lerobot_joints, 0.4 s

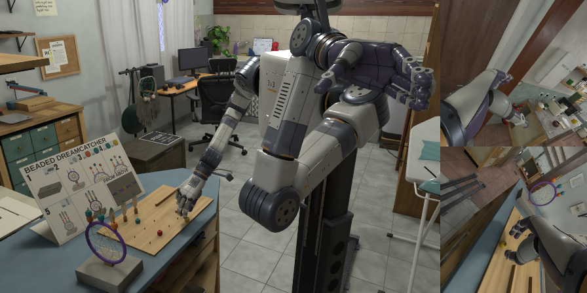R joints -37 51 -17 123 -8 -30 26, 319 -280 894, 24 -17 -95, 84 53 12, 36, tips 15 21 125, 24 73 125, 6 72 125, -10 40 66, -22 39 59. L joints 61 6 5 139 -70 -106 54, 383 452 1522, 77 56 -30, 55 -83 -13, 96, tips 15 12 123, 21 -106 124, 4 -106 125, -13 -107 122, -28 -104 102. Torso joints 890. Base. Camera 764 723 1620, -47 -79 -39, -86 51 -1
{"right_j1.pos": -36.8, "right_j2.pos": 51.2, "right_j3.pos": -16.6, "right_j4.pos": 122.7, "right_j5.pos": -7.7, "right_j6.pos": -29.6, "right_j7.pos": 25.6, "right_grip.pos": 37, "right_thumb_x.pos": 14.9, "right_thumb_y.pos": 21.3, "right_thumb_z.pos": 124.6, "right_index_x.pos": 24.1, "right_index_y.pos": 72.6, "right_index_z.pos": 125.4, "right_middle_x.pos": 6.1, "right_middle_y.pos": 72.0, "right_middle_z.pos": 125.2, "right_ring_x.pos": -10.0, "right_ring_y.pos": 40.1, "right_ring_z.pos": 66.1, "right_little_x.pos": -21.7, "right_little_y.pos": 38.8, "right_little_z.pos": 59.5, "left_j1.pos": 61.2, "left_j2.pos": 5.7, "left_j3.pos": 4.5, "left_j4.pos": 138.8, "left_j5.pos": -70.0, "left_j6.pos": -105.7, "left_j7.pos": 54.1, "left_grip.pos": 100, "left_thumb_x.pos": 15.0, "left_thumb_y.pos": 12.0, "left_thumb_z.pos": 123.1, "left_index_x.pos": 21.1, "left_index_y.pos": -105.6, "left_index_z.pos": 124.2, "left_middle_x.pos": 4.0, "left_middle_y.pos": -106.2, "left_middle_z.pos": 125.3, "left_ring_x.pos": -12.6, "left_ring_y.pos": -106.9, "left_ring_z.pos": 121.5, "left_little_x.pos": -28.2, "left_little_y.pos": -104.4, "left_little_z.pos": 102.2, "t1.pos": 890.2, "forward.pos": 0.0, "left.pos": 0.0, "turn_left.pos": 0.0}

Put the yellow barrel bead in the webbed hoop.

{"right_j1.pos": -36.0, "right_j2.pos": 50.1, "right_j3.pos": -17.3, "right_j4.pos": 121.1, "right_j5.pos": -8.2, "right_j6.pos": -28.8, "right_j7.pos": 25.3, "right_grip.pos": 31, "right_thumb_x.pos": 14.9, "right_thumb_y.pos": 27.3, "right_thumb_z.pos": 124.6, "right_index_x.pos": 24.1, "right_index_y.pos": 67.6, "right_index_z.pos": 125.4, "right_middle_x.pos": 6.1, "right_middle_y.pos": 67.0, "right_middle_z.pos": 125.2, "right_ring_x.pos": -10.0, "right_ring_y.pos": 40.1, "right_ring_z.pos": 66.1, "right_little_x.pos": -21.4, "right_little_y.pos": 38.8, "right_little_z.pos": 59.5, "left_j1.pos": 61.1, "left_j2.pos": 5.7, "left_j3.pos": 4.5, "left_j4.pos": 138.7, "left_j5.pos": -70.0, "left_j6.pos": -105.7, "left_j7.pos": 54.2, "left_grip.pos": 100, "left_thumb_x.pos": 15.0, "left_thumb_y.pos": 12.0, "left_thumb_z.pos": 123.1, "left_index_x.pos": 21.1, "left_index_y.pos": -105.6, "left_index_z.pos": 124.2, "left_middle_x.pos": 4.0, "left_middle_y.pos": -106.2, "left_middle_z.pos": 125.3, "left_ring_x.pos": -12.6, "left_ring_y.pos": -106.9, "left_ring_z.pos": 121.5, "left_little_x.pos": -28.2, "left_little_y.pos": -104.4, "left_little_z.pos": 102.2, "t1.pos": 890.1, "forward.pos": -0.1, "left.pos": 0.0, "turn_left.pos": 0.0}
